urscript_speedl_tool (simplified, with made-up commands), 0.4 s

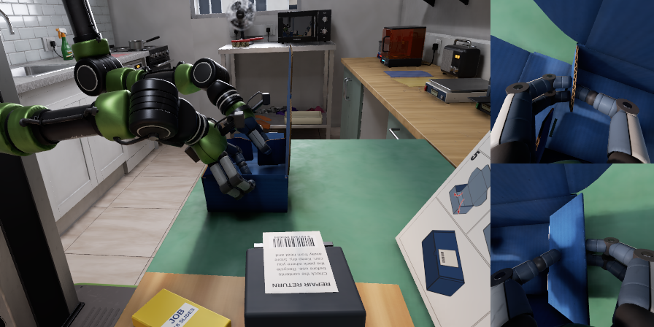R -4 297 608, 62 79 2, -5 7 -100, 32, tips 0 -24 128, 12 25 129, -12 24 128. L 46 314 814, 56 82 8, 15 0 -99, 0, tips 0 7 128, 12 -7 130, -12 -7 130. Base. Camera 351, -2 38 92, 100 5 0

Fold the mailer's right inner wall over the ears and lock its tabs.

right: speedl(in_tool([-0.017, -0.002, 0.022, -0.02, 0.00, -0.01]), a=5)
right: rq_move(210)
right: set_thumb([0.000, -0.002, 0.002])
right: set_index([0.000, -0.007, 0.004])
right: set_middle([0.000, -0.005, 0.004])
left: speedl(in_tool([0.000, 0.000, 0.000, 0.00, 0.00, 0.00]), a=5)
left: rq_move(255)
left: set_thumb([0.000, 0.000, 0.000])
left: set_index([0.000, 0.000, 0.000])
left: set_middle([0.000, 0.000, 0.000])
set_base([0.000, 0.000, 0.000])
